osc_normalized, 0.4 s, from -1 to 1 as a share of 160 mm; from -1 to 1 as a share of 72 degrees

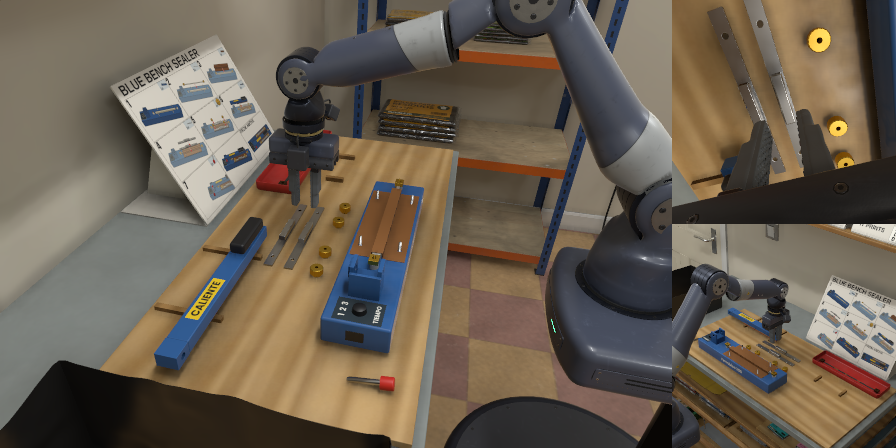R 621 8 954, 0 0 -100, -100 -1 0, 24. Base. Camera 381 759 1408, 20 -82 -54, -97 -25 2

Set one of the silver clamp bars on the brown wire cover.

[0.002, -0.004, -0.301, 0.000, 0.000, 0.000, 0.56, 0.000, 0.000, 0.000]
